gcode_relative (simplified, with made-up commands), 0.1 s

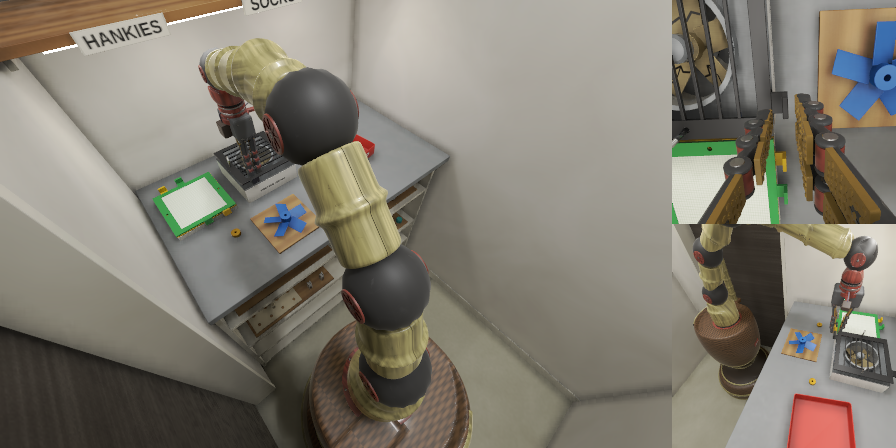R 678 -75 951, 0 0 -100, -100 -1 0, 20. Base. Camera 34 143 1512, 45 -39 -80, -65 -76 0

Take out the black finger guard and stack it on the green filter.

G91 G1 X-0.5 Y-0.2 Z-3.2 A-0.2 B-0.1 C0.0 S20.0
